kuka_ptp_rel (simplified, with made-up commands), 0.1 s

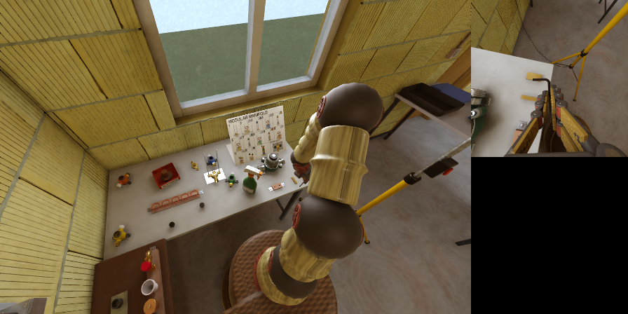R joints 39 14 35 111 -81 21 -65, 359 -396 100, -2 -44 -90, -97 -20 12, 4. Torso joints 261. Base. Camera 45 158 946, 57 -23 -79, -38 -93 0

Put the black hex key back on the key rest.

PTP_REL {A1 1.23, A2 4.49, A3 -6.80, A4 1.75, A5 10.62, A6 -0.70, A7 -10.38}
GRIP(0.0)
